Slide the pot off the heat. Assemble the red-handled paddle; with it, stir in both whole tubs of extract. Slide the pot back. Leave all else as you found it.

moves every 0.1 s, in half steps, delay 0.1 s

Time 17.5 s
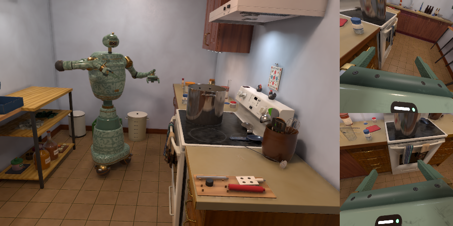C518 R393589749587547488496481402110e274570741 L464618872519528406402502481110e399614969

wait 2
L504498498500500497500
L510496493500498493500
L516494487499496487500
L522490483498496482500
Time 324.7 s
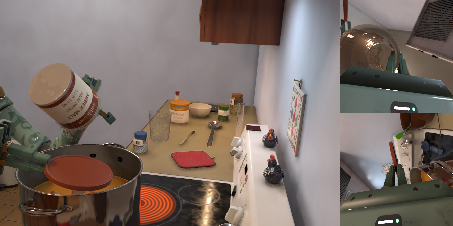C515 R444567402597526502474597500009e331560361 L447541462517449416530421554008e399620541

L496500489509500495500
L496502489511500496500
hold
hold
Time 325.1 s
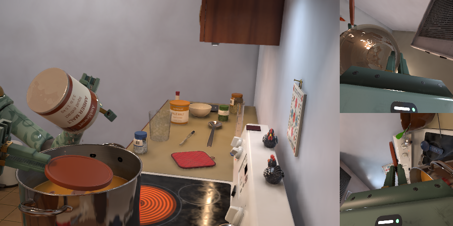C515 R444567402597526502474597500009e331560361 L447541459515455412527416547008e401618543

hold
hold
hold
hold
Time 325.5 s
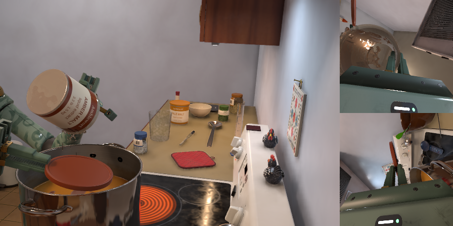C515 R444567402597526502474597500009e331560361 L447541459515455412527416547008e401618543

L498500495503500497500
L496502489509500495500
L495502491509500495500
L496500494507500494500
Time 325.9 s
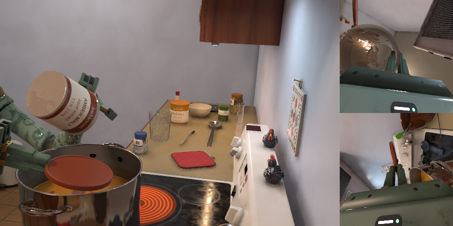C515 R444567402597526502474597500009e331560361 L446542458514459410525413544008e403616544

L498500495506500496500
L499500493506500496500
L496500494505500498500
L497500497505500498500
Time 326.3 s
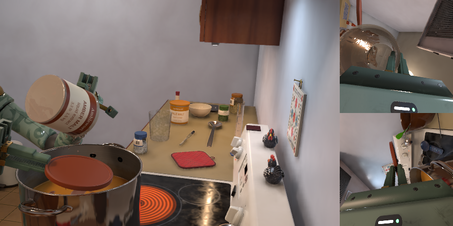C515 R444567402597526502474597500009e331560361 L446542456513463408522410539008e404614545

L498500499
L498500499
hold
hold
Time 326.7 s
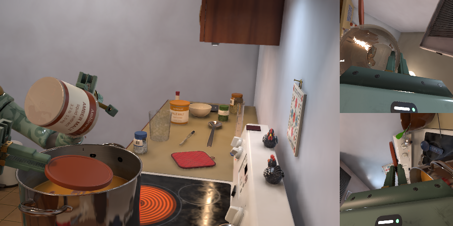C515 R444567402597526502474597500009e331560361 L446543456512465407521409537008e405613545

L499496502
L498496504497500501500
L500498504495500502500
L500498504494500504500
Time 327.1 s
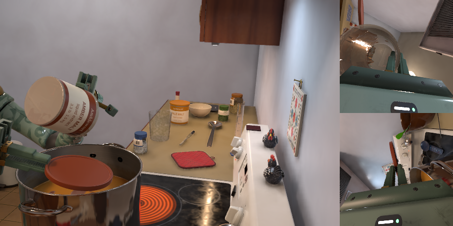C515 R444567402597526502474597500009e331560361 L446543456513464408521410538008e404614545

L499494506494500504500
L500494509492500503500
L500494509491500505500
L500494509491500505500
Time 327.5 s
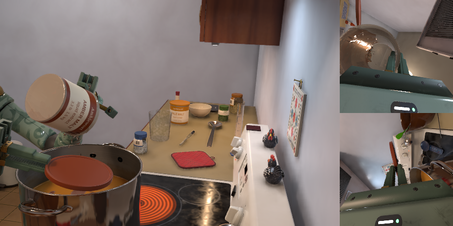C515 R444567402597526502474597500009e331560361 L446542457514460409524413542008e403616544

L500494511489500504500
L502496512489500506500
L502496512491500507500
L500494509491500505500
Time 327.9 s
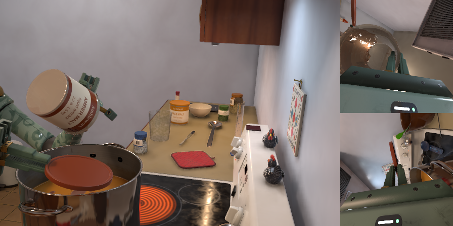C515 R444567402597526502474597500009e331560361 L447541460515454413527417548008e401618543

L499494506492500503500
L499496506495500502500
L500498504495500502500
L500498504495500502500
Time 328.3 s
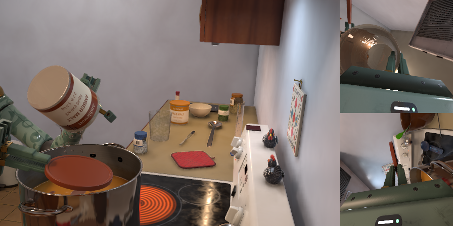C515 R444567402597526502474597500009e331560361 L447541461516450415529420552008e400620541

hold
hold
hold
L498498499500500500500
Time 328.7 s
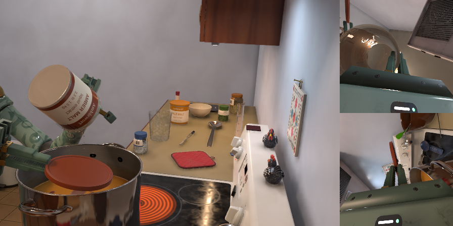C515 R444567402597526502474597500009e331560361 L447541462517449416530421554008e399620541

L498498499503500499500
L497500497
L497500497503500497500
L498500495505500498500
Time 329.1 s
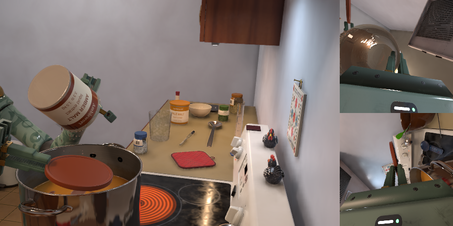C515 R444567402597526502474597500009e331560361 L447541461516451415529420552008e400619542

L496502494506500496500
L497502492506500496500
L497502492509500495500
L498502490511500496500
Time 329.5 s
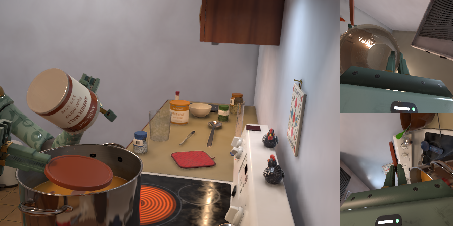C515 R444567402597526502474597500009e331560361 L447541459515456412526415547008e402617543

L498502490509500495500
L495500491509500495500
L494500493506500496500
L496502494506500496500
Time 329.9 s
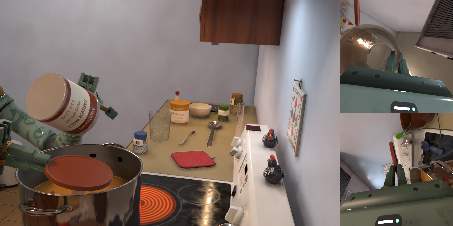C515 R444567402597526502474597500009e331560361 L446542457513461409523412541008e404615545

L498500495505500498500
L497500497503500497500
L497500497503500497500
hold
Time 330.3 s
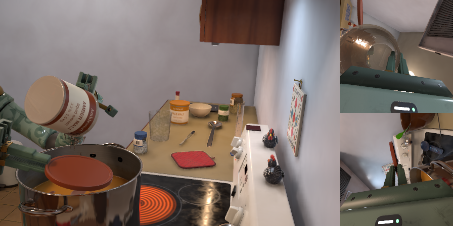C515 R444567402597526502474597500009e331560361 L446543456512465407521410537008e405613545

hold
hold
L499498502
L499498502497500501500
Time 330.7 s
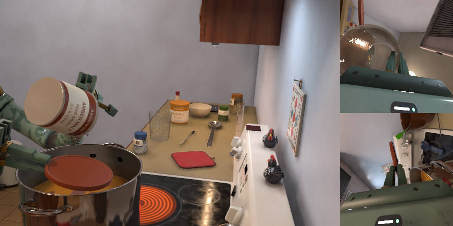C515 R444567402597526502474597500009e331560361 L446543456512465407521409537008e405613545

L499498502
hold
hold
hold
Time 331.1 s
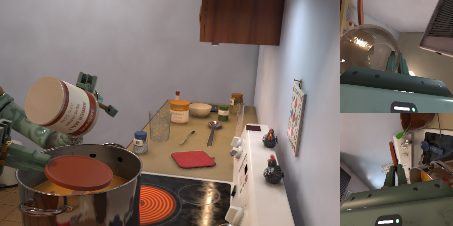C515 R444567402597526502474597500009e331560361 L446543456513464407521410538008e405613545

hold
hold
L498498504497500501500
L499496506495500502500
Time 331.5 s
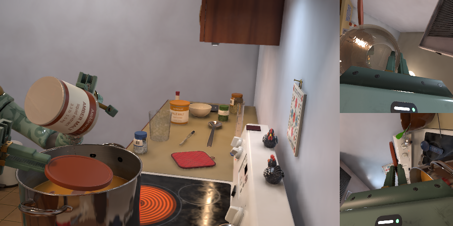C515 R444567402597526502474597500009e331560361 L446543456513464408521410538008e404614545

L501496507494500504500
L501496507494500504500
L500494509491500505500
L500494511489500504500
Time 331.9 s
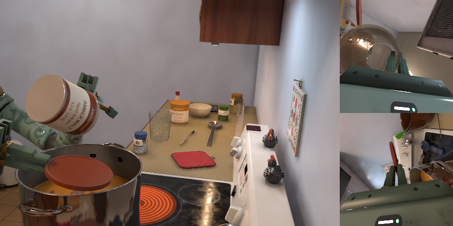C515 R444567402597526502474597500009e331560361 L446542457514460409523412542008e403616544

L500494511489500504500
L500494509491500507500
L502496510491500507500
L500496509491500505500
